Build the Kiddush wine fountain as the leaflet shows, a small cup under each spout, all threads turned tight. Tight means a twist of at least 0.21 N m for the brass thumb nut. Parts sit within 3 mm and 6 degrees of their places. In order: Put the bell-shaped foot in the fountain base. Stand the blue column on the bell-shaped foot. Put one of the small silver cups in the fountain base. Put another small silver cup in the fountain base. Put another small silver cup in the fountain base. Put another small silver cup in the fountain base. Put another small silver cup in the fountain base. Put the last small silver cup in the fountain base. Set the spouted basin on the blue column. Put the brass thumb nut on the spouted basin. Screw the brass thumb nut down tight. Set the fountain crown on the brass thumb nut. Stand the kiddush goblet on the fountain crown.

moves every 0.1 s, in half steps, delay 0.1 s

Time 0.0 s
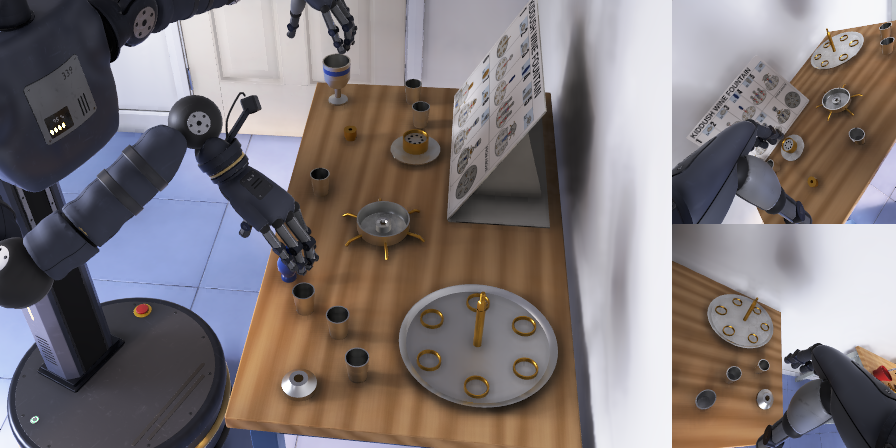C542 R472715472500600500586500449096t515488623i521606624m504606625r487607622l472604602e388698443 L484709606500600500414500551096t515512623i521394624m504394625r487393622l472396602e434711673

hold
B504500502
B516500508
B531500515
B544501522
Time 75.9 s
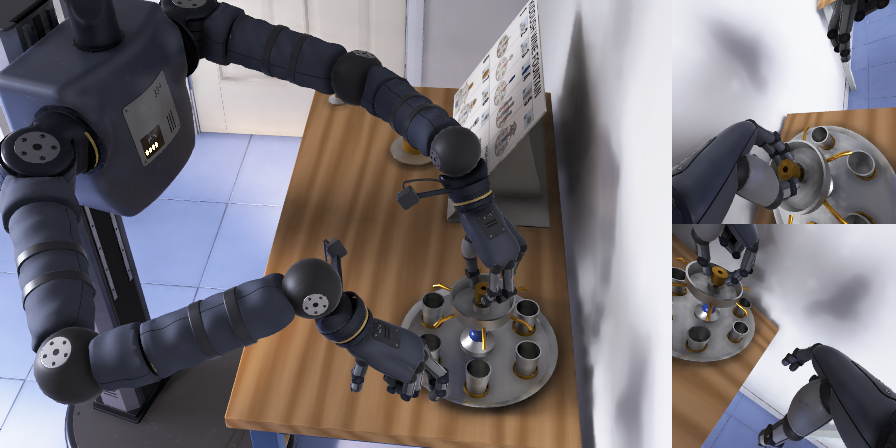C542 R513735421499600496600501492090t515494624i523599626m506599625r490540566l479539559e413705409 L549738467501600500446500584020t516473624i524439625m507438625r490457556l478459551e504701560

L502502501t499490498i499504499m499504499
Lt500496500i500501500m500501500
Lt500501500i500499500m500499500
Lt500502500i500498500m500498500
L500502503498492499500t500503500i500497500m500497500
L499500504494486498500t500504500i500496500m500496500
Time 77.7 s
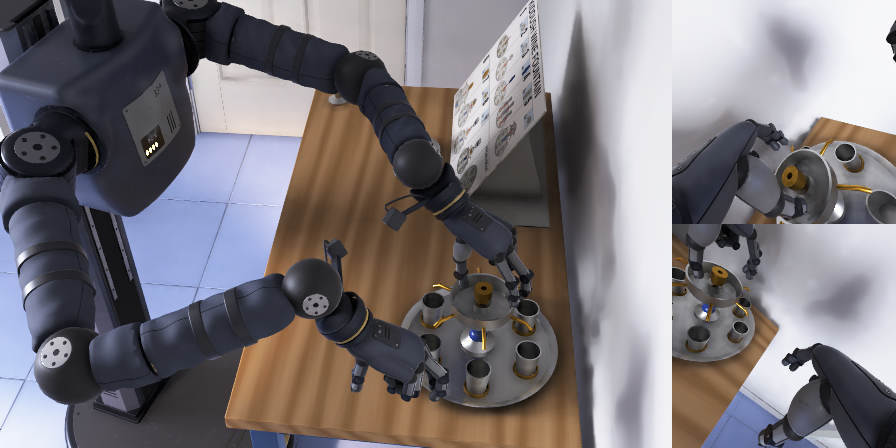C542 R513735421498600496600501492090t515494624i523599626m506599625r490540566l479539559e413705409 L551736466518597487420522556075t515498625i524408626m507408625r490460566l478461560e505705565

L505494496496482492500
L508494496496484492500
L506496499497490493500
hold
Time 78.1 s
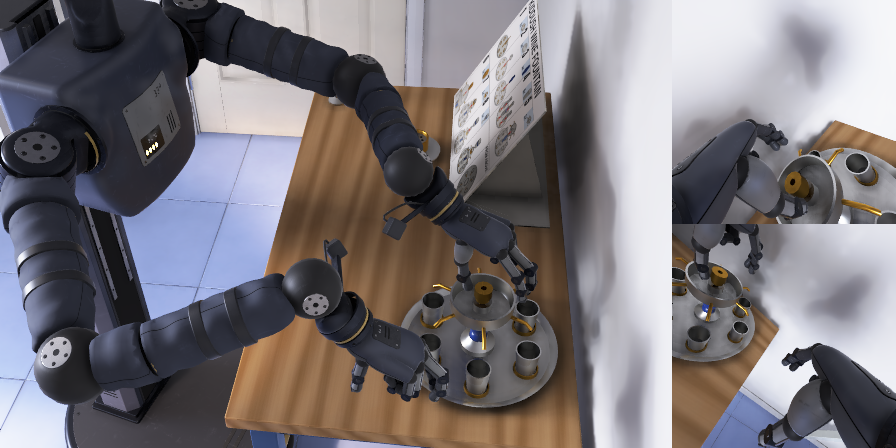C542 R513735421498600496600501492090t515494624i523599626m506599625r490540566l479539559e413705409 L553735466525596486415529545075t515498625i524408626m507408625r490460566l478461560e504705563

hold
hold
L519498501
L538498503
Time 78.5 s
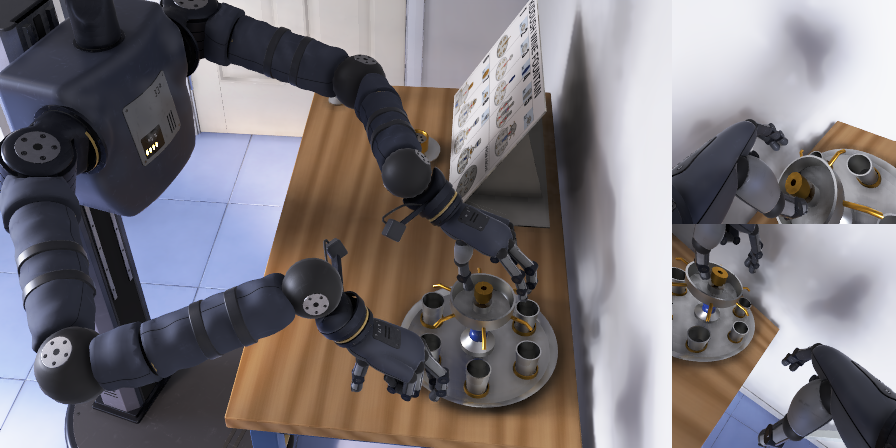C542 R513735421498600496600501492090t515494624i523599626m506599625r490540566l479539559e413705409 L553735466526596486415529545075t515498625i524408626m507408625r490460566l478461560e504706563

L542498501
L539500494t499495500
L531500481t500491501
L521500468t503490501
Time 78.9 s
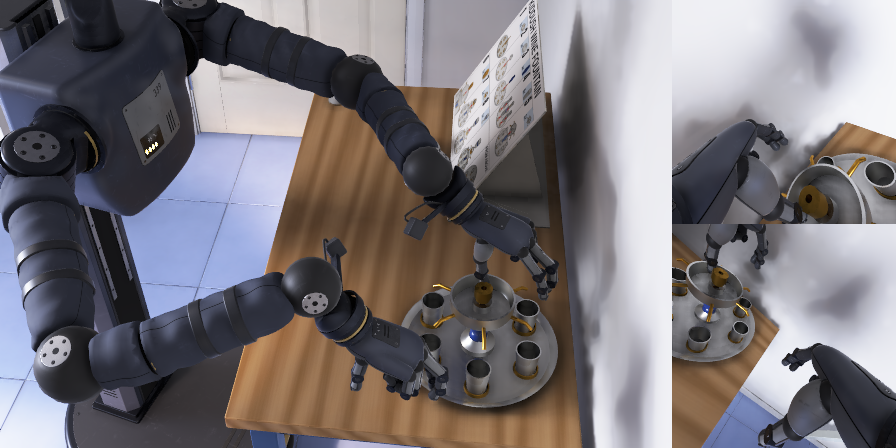C542 R513735421499600496600501492090t515494624i523599626m506599625r490540566l479539559e413705409 L562735466526596487415529545080t512503624i524408626m507408625r490460566l478461560e503704560

L501500464
L485498467t506495501e490482473
L472500480e499480494
L463500493t505503500e506488509
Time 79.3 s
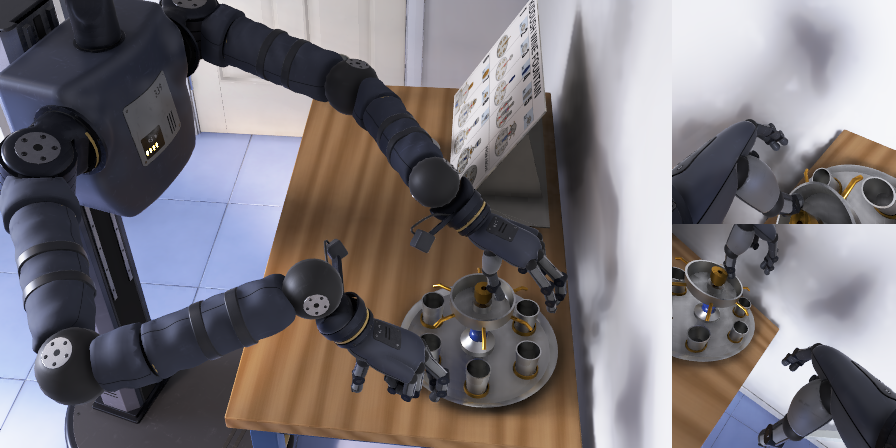C542 R513735421498600496600501492090t515494624i523599626m506599625r490540566l479539559e413705409 L562735459526596487416529545068t514491625i524408626m507408625r490460566l478461560e501702553

L464502509t503505500
L473500520t501509500
L486502529t498510499
L498502533t496510499
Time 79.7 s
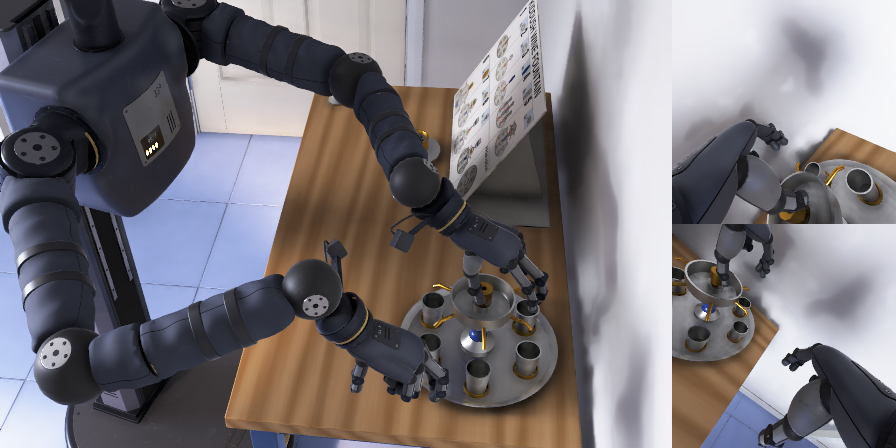C542 R513735421498600496600501492090t515494624i523599626m506599625r490540566l479539559e413705409 L555735460526595486416530545070t521493625i524408626m507408625r490460566l478461560e502701557

L514502532t493507499
L526500526t491504499
L533500512500500500500t490499500
L538500498t491495500
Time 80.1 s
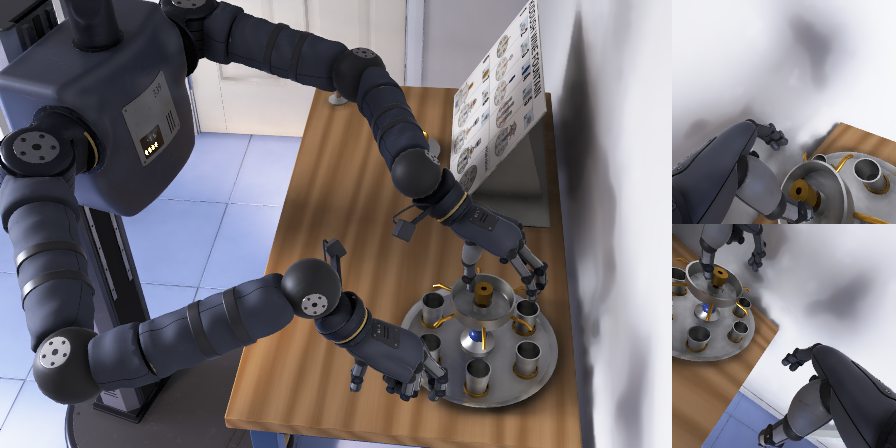C542 R513735421499600496600501492090t515494624i523599626m506599625r490540566l479539559e413705409 L557735466526596486415529544083t518506624i524408626m507408625r490460566l478461560e504702562

L533500482t495493500
L522500469t500492501
L503500465t502495501
L485498469t506496501
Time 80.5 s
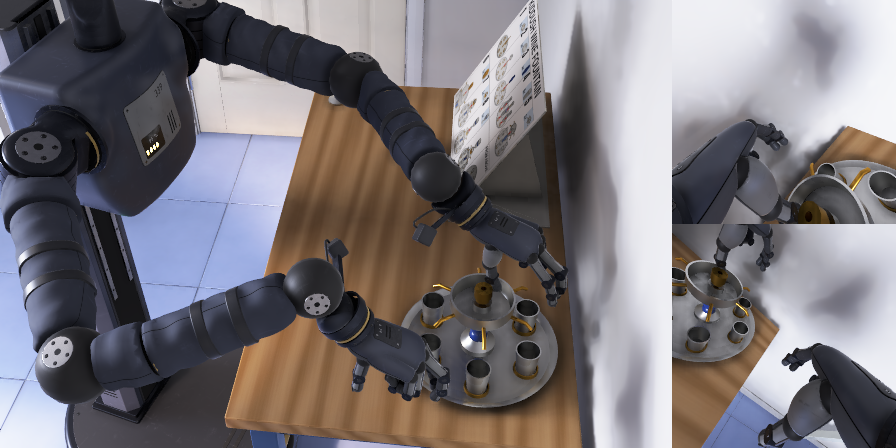C542 R513735421498600496600501492090t515494624i523599626m506599625r490540566l479539559e413705410 L564735462526596486415529544075t508499624i524408626m507408625r490460566l478461560e502701557

L471500482t507499501
L464500491t508503500
L462502505t508507500
L467504518t506512499
